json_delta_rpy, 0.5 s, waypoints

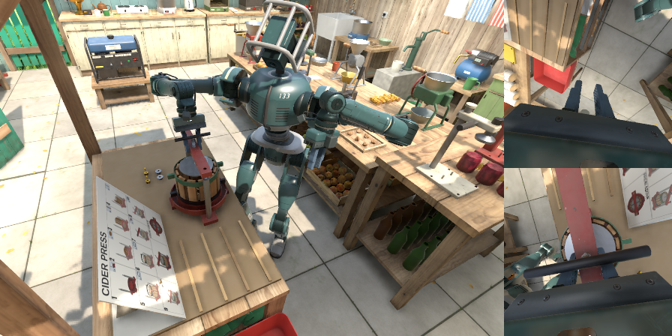R 453 -166 271, 22 26 -94, 77 -64 1, 36. L 393 273 317, 26 0 -97, -84 49 -22, 24. Base. Camera 1095 348 846, -71 -30 -64, -42 90 5

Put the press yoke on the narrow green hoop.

{"right": {"position": {"x": -0.8, "y": 0.6, "z": -23.9}, "rotation": {"roll": -0.5, "pitch": -0.5, "yaw": 0.2}, "grip": 0.45}, "left": {"position": {"x": -1.0, "y": -0.3, "z": 0.0}, "rotation": {"roll": -0.3, "pitch": 0.2, "yaw": 0.3}}, "base": {"forward": 0.1, "left": 0.0, "turn_left": 0.0}}
